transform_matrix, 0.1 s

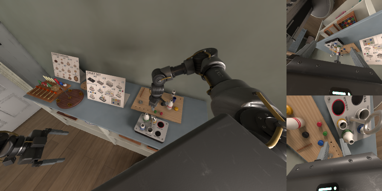R 456 -300 180, 0 0 -100, -50 86 0, 36. L 389 249 319, -7 -57 -82, 99 -13 0, 110. Base. Camera 119 -35 816, 58 -29 -76, -45 -89 0
right matrix: -0.863 -0.505 0.002 0.456 -0.505 0.863 0.000 -0.300 -0.002 -0.001 -1.000 0.180; gripper: 0.036
left matrix: 0.108 0.992 -0.072 0.389 0.811 -0.129 -0.571 0.249 -0.576 0.003 -0.818 0.319; gripper: 0.110
base: 0.000 0.000 0.000

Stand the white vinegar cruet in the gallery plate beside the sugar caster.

right matrix: -0.932 -0.363 0.002 0.461 -0.363 0.932 0.000 -0.360 -0.002 -0.001 -1.000 0.181
left matrix: 0.109 0.991 -0.073 0.389 0.810 -0.131 -0.571 0.249 -0.576 0.003 -0.818 0.319
